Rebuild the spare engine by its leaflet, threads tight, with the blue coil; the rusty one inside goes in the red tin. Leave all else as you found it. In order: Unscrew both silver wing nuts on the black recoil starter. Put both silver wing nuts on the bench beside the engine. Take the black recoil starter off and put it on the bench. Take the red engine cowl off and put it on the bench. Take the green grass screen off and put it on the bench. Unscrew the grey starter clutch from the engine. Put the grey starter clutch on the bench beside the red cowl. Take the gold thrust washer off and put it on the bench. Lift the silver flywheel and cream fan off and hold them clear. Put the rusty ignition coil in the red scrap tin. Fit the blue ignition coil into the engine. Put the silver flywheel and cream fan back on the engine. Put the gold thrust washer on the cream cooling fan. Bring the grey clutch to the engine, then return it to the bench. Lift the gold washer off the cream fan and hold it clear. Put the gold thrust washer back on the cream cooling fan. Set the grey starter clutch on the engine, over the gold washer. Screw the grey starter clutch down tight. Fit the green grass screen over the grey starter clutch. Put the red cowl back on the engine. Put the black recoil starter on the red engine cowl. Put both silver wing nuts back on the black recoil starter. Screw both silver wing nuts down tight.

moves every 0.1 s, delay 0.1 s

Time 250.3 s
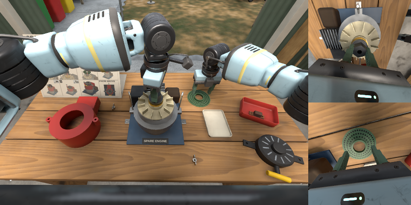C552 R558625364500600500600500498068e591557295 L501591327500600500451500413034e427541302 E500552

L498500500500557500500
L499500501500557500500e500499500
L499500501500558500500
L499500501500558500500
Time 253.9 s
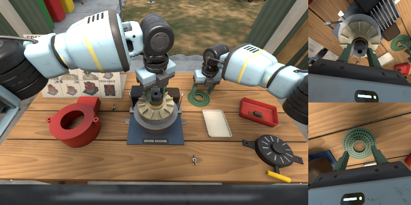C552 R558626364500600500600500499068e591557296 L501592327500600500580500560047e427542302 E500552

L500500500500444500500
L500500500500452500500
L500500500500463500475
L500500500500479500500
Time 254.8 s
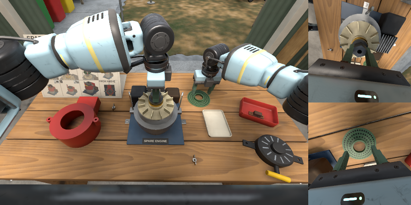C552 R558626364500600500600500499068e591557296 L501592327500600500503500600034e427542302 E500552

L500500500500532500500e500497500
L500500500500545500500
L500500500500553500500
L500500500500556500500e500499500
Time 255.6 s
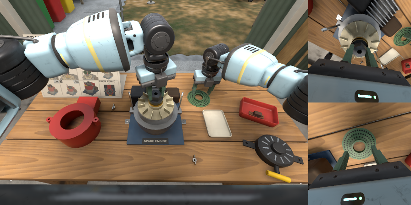C552 R558626364500600500600500499068e591557295 L501592327500600500598500518034e428541302 E500552

L500500499500558499500
L499500499500557499500e499499500
L499500499500557499500
L499500499500558499500
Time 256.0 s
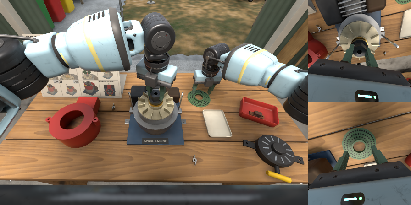C552 R558625364500600500600500498068e591557295 L501592327499600500578500437034e428541302 E500552

L499500500500558499500e499500500
L499500500500557499500
L499500500500557499500
L499500500500557499500e499500500
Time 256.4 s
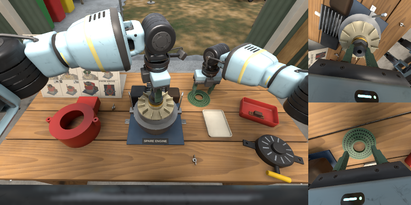C552 R558625364500600500600500499068e591557295 L501592327499600500503500400034e428541302 E500552

L499500500499557499500
L499500500499557499500
L499500500499557499500e499499500
L499500500500558499500
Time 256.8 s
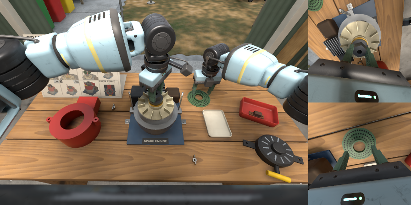C552 R558625364500600500600500498068e591557296 L501592327499600500427500432034e428541302 E500552

L499500500500558499500
L499500501500557500500e499499500
L499500501500555500500
L499500501500547500500
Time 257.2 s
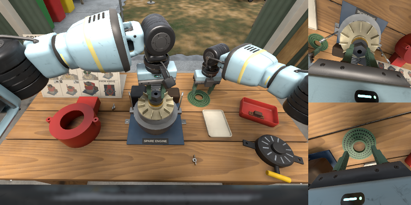C552 R558625364500600500600500499068e591557295 L501592327499600500401499511034e428541302 E500552

L499500501500536500500
L499500501500521500500
L500500501500507500513
hold
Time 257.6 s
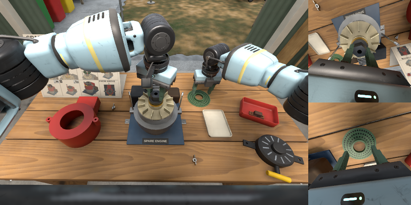C552 R558625364500600500600500499068e591557295 L501592327500600500415499552034e427541302 E500552

hold
L500500500
L500500499500498500500
L500500499500485500500e500497500
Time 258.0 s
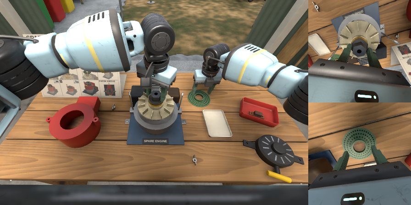C552 R558625364500600500600500498068e591557295 L501592327500600500415499553047e428541302 E500552

L500500500499470500500
L500500500499457500500
L500501500500448500500e500500500
L500500500500444500500
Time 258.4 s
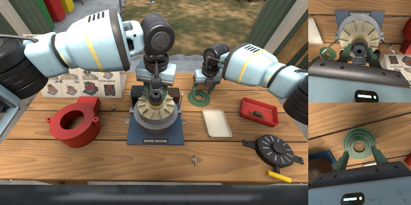C552 R558625364500600500600500498068e591557295 L501592327500600500400500505047e427541302 E500552

L500499500500443500500
L500500500500443500500e500499500
L500500500500443500500
L500500500500443500500
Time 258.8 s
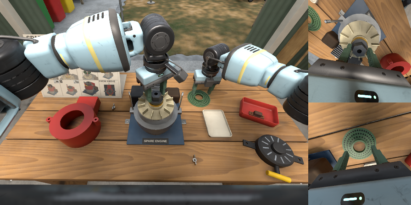C552 R558625364500600500600500499068e591557295 L501592327500600500423500436047e427541302 E500552

L500500500499443500500e500500500
L500500500499443500500
L500500500500443500500
L500500500500443500500e500499500
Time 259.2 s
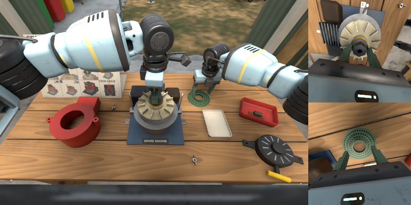C552 R558625364500600500600500499068e591557296 L501592327500600500498500400047e427541302 E500552

L500500500499443500500
L500500500499443500500
L500501500500443500500e502499501
L500500500500443501500
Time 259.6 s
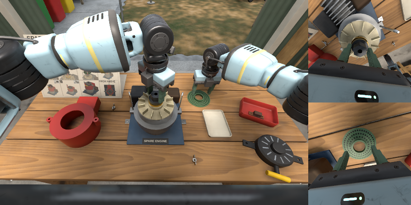C552 R558626364500600500600500499068e591557296 L501592327501600500581500441047e427541302 E500552

L500499500499443500500
L500499500500443500500
L500500500500443500500e500498500
L500501500500443500500
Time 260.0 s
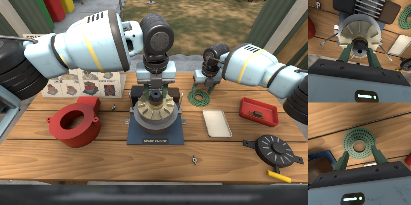C552 R558625364500600500600500499068e591557295 L501592327500600500599500512047e427542302 E500552

L500500500500443500500
L500500500500443500500e500500500
L500500500500444500500
L500500500500452500500
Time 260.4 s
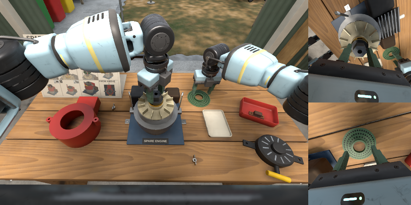C552 R558625364500600500600500498068e591557295 L501592327500600500557500582047e427541302 E500552

L500500500500462500475
L500500500500478500500
hold
hold
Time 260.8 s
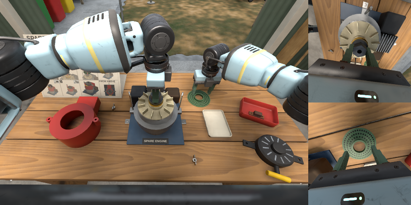C552 R558625364500600500600500499068e591557295 L501592327500600501503499600034e427542302 E500552

hold
hold
L500500500500515500500e500496500
L500500500500531500500
L500500500500544500500
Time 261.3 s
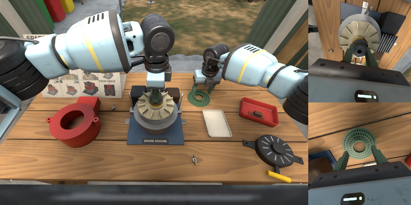C552 R558625364500600500600500498068e591557295 L501592327500600501518500598034e427541302 E500552

L500500500500553500500
L500500500500557500500e500498500
L500500500500557500500
L500500500500557500500
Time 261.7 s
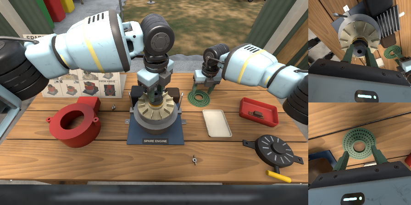C552 R558626364500600500600500499068e591557295 L501592327500600500582500557034e427541302 E500552

L500500499500557500500e499499500
L500500499500557500500
L500500499500558499500
L499500499500558499500e499499500
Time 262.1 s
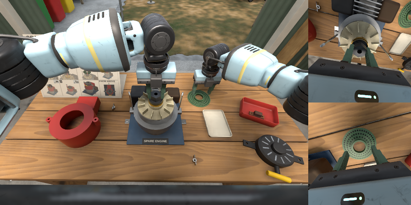C552 R558625364500600500600500499068e591557295 L501592327500600500597500475034e427541302 E500552

L499500499500557499500
L499500499500557499500
L499500499500558499500e499500500
L499500500500558499500
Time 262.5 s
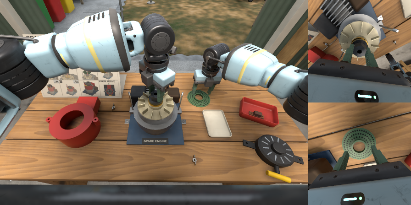C552 R558625364500600500600500498068e591557295 L501592327500600500545500410034e427541302 E500552

L499500500500557499500
L499500500500557499500e499499500
L499500500500557500500
L499500500500557500500
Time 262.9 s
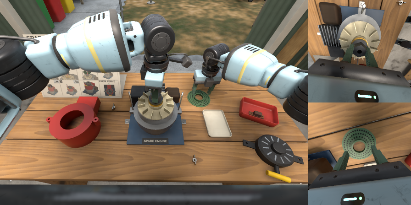C552 R558625364500600500600500499068e591557295 L501592327500600500471500404034e428541302 E500552

L499500500500557499500e498499500
L499500500500558499500
L499500501500558500500
L499500501500557499500e499499500
